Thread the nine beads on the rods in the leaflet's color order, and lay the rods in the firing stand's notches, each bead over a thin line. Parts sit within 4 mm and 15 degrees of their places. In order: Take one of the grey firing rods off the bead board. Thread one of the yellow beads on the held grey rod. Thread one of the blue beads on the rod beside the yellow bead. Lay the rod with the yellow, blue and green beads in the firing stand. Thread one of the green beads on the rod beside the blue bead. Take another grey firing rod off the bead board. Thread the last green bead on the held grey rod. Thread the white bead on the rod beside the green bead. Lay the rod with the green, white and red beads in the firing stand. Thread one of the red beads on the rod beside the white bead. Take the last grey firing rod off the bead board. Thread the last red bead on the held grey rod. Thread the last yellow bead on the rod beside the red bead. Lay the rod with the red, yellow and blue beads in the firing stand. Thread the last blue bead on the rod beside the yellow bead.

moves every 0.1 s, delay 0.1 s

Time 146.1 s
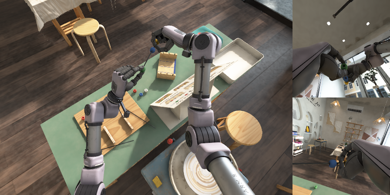C564 R509612367435575511454449573000t515539609i521551610m505544568r488541559l473539554e548622272 L495611335576491564516598494009t515472624i521441626m505456566r488459559l472461553e450651226 E500565

L503500507
hold
hold
hold
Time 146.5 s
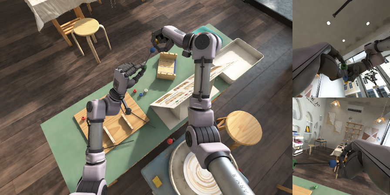C564 R509612367435575511454449573000t515539609i521551610m505544568r488541559l473539554e548622272 L497611338576491564516598494009t515472624i521441626m505456566r488459559l472461553e451650229 E500565

hold
hold
Rt502505496
hold
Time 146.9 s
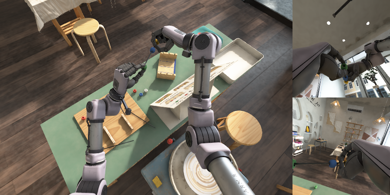C564 R509612367435575511454449573000t515539608i521551610m505544568r488541559l473539554e548622272 L496611338576491564516598494009t515472624i521441626m505456566r488459559l472461553e451650228 E500565

hold
hold
L504500512
L509499524
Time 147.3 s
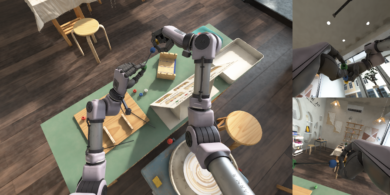C564 R509612367435575511454449573000t515539608i521551609m505544568r488541559l473539554e548622272 L497611338576491564516598494009t515472624i521441626m505456566r488459559l472461553e451650228 E500565

L511497529
L510498524500499500500t500494499l500500501
L506500514t500492498
Lt501494499i500504499
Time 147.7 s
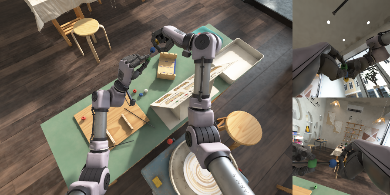C564 R509612367435575511454449573000t515539608i521551609m505544568r488541559l473539554e548622272 L501611348576491564517598495009t515472624i521441626m505456566r488459559l472461553e454646239 E500565

hold
Lt502495499
Lt501496499
R500501500498500501500 Lt500498499i500502499
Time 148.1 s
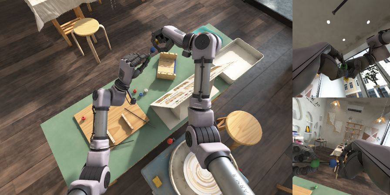C564 R509612367435575511454449573000t515539608i521551609m505544568r488541559l473539554e548622272 L501611349576491565516598494009t515472624i522440626m505456566r488459559l472461554e454646240 E500565

R500503501495500502500 L499501501t499500500i500500499
R501503501 Lt500501500i500499500
L499501500i500499500
R500501499499500500500 Lt500501500i500499500
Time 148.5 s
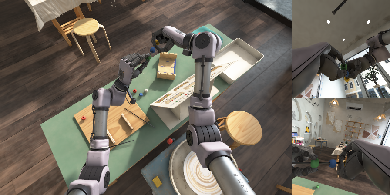C564 R509613367434574508454452575000t515539608i521551609m505544568r488541559l473539554e549622272 L501611349576491565516598494011t514473624i522439626m505456566r488459559l472461554e454646240 E500565

L499502500t500502500i500498500
L499502501t500506500i501493500m500500502r500500501l500501501
L499502501t500509500i501489500m500501505r500501504l500501503
L497502501m500500506r500501505l500501504
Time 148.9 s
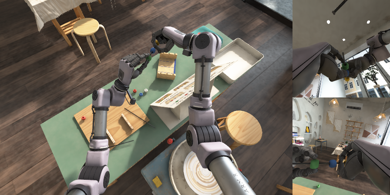C564 R509613367434575507455452575000t515539608i521551609m505544568r488541559l473539554e548622272 L500612349576491565516598494019t514478624i522433626m505456568r488459560l473461555e453646240 E500565

L494503502t500503500m500500505r500501505l500501504
L487504504t500499500m500500503
L480505505m500500502r500500502
L477505505l500500501
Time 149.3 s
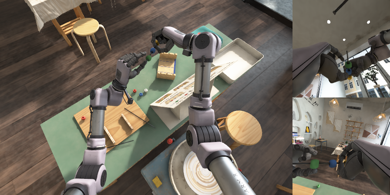C564 R509613367434575507454452575000t515539608i521551609m505544568r488541559l473539554e548622272 L496613350576491565516598494024t515481624i523427626m505457573r489460565l473462559e451646241 E500565

R500499500 L479505504r500500501
R500491500502500499500 L487503502
R500481500504500498500 L495501501
R500471500
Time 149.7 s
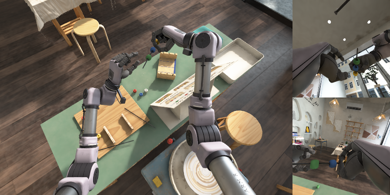C564 R509610367435575509454451574000t515539608i521551609m505544568r488541559l473539554e548621273 L489615352576491564516598494023t515480624i523427626m505456574r489460566l473462559e443645242 E500565

R500464500
R500457501
R500452501499499501500
R500450500
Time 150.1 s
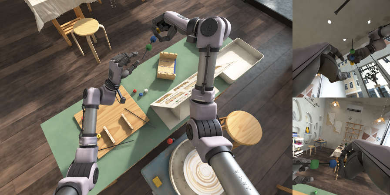C564 R509593367435575509454450573000t515539608i521551609m505544568r488541559l473539554e548613278 L489615352576491565516598494023t515480624i523427626m505456574r489460566l473462559e443645242 E500565

R500451500498500501500
R500454500
R500460500
R500469500499500500500
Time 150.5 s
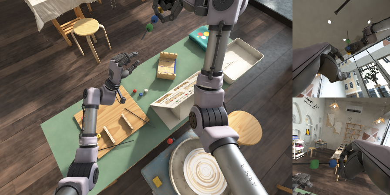C564 R509574367434575508454451574000t515539608i521551609m505544568r488541559l473539554e548602284 L489615352576491565516598494023t515480624i523427626m505456574r489460566l473462559e443645242 E500565

R500477500
R500487500
R500495500
hold
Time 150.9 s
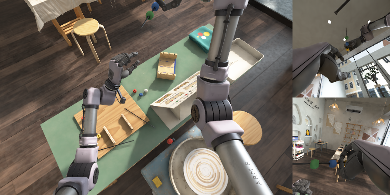C564 R509567367434575507454452575000t515539608i521551609m505544568r488541559l473539554e548598286 L489615352576491565516598494023t515480624i523427626m505456574r489460566l473462559e443645242 E500565

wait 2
B501501501
B502502504
B504503506
B505504508
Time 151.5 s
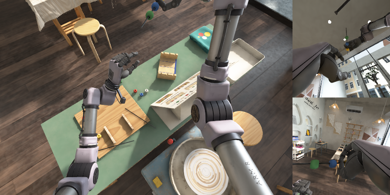C564 R508567368434575507454452574000t515539608i521551609m505544568r488541559l473539554e547598287 L488615352575491565516598494023t515480624i523427626m505456574r489460566l473462559e443645243 E500565

B506504509
B506505511
B507506512
B508506513
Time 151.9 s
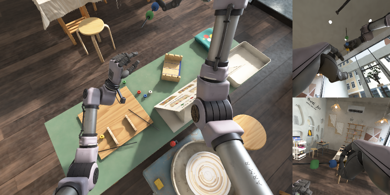C564 R504565371434575506452452573000t515539608i521551609m505544568r488541559l473539554e545596292 L485613356574491567517598495023t515480624i523427626m505456574r489460566l473462559e442643245 E500565

B509506514
B509506514
B508507514
B507506513
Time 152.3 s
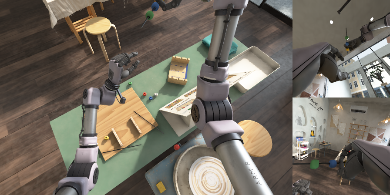C564 R508569367434575507453452574000t515539608i521551609m505544568r488541559l473539554e548599286 L488616351575491565516598494023t515480624i523427626m505456574r489460566l473462559e444646241 E500565

B507506512
B507505511
B506505510
B505504508
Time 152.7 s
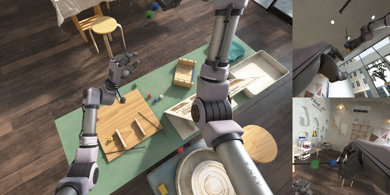C565 R510568365434575507454452574000t515539608i521551609m505544568r488541559l473539554e550599284 L490616350576491565516598494023t515480624i523427626m505456574r489460566l473462559e445646240 E500565

B504503506
B503501504
hold
B500500501
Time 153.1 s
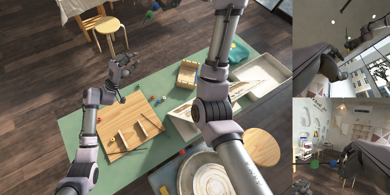C563 R507567368434575507453452574000t515539608i521551609m505544568r488541559l473539554e547597288 L487614353575491566516598495023t515480624i523427626m505456574r489460566l473462559e443644243 E500565

B500501502
B501502503
B502502503
B503502504
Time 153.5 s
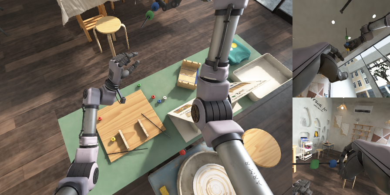C563 R506567368434575506453452574000t515539608i521551609m505544568r488541559l473539554e546597288 L486614353575491566516598495023t515480624i523427626m505456574r489460566l473462559e442644243 E500565

B504502506
B504503507
B505504508
B505504509
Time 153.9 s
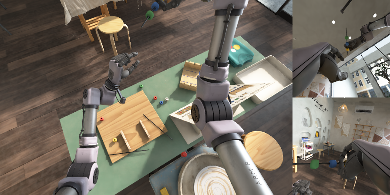C565 R508569364434575507453452574000t515539608i521551609m505544568r488541559l473539554e547599284 L488616349575491565516598494023t515480624i523427626m505456574r489460566l473462559e443646239 E500565

B506504509
B506505510
B507505511
B507505512
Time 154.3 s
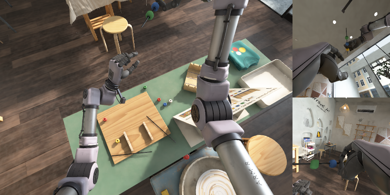C565 R506570366434575507453452574000t515539608i521551609m505544568r488541559l473539554e547600285 L486617350575491566517598495023t515480624i523427626m505456574r489460566l473462559e442647240 E500565

B507506512
B508506513
B508506514
B508506514
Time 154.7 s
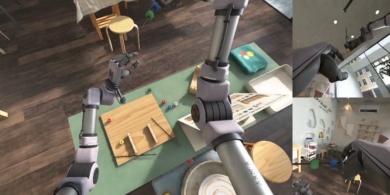C565 R502569367434575506452452574000t515539608i521551609m505544568r488541559l473539554e542600287 L482617351574491566516598495023t515480624i523427626m505456574r489460566l473462559e438647241 E500565

B509507514
B509507514
B509507515
B509507515
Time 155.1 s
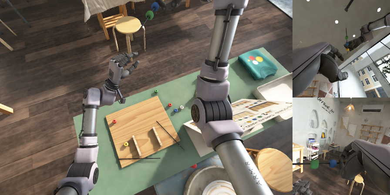C564 R505570366434575507453452574000t515539608i521551609m505544568r488541559l473539554e545600286 L486617350575491565516598495023t515480624i523427626m505456574r489460566l473462559e441647240 E500565

B509507515
B509507515
B509507515
B509507514
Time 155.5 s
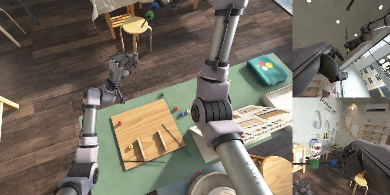C565 R507569367434575507453452574000t515539608i521551609m505544568r488541559l473539554e547599287 L487616352575491565516598494023t515480624i523427626m505456574r489460566l473462559e442647242 E500565

B508506514
B508506514
B508506513
B508506512
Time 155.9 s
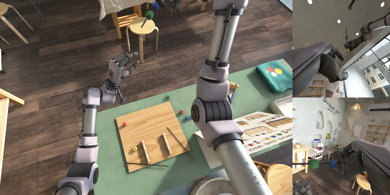C564 R509571370434575507453452574000t515539608i521551609m505544568r488541559l473539554e549601290 L490618355575491565516598494023t515480624i523427626m505456574r489460566l473462559e445648245 E500565

B507505512
B507505512
B506505511
B506505509
